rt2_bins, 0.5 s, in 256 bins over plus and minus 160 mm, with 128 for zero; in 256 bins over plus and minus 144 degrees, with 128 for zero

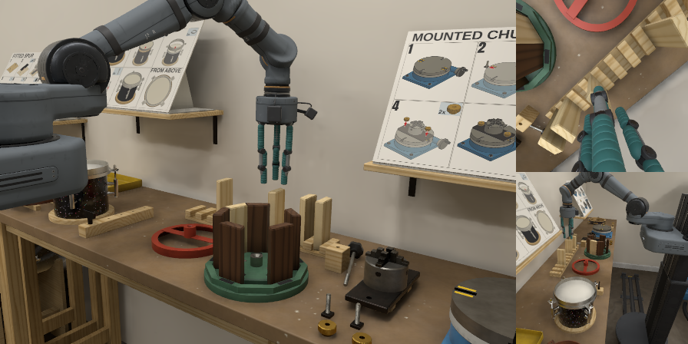R 641 -103 162, -1 0 -100, 1 100 0, 42. Base. Camera -251 -705 414, 79 58 -22, 59 -81 1

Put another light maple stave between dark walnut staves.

0 130 125 93 128 128 129 220 128 128 128
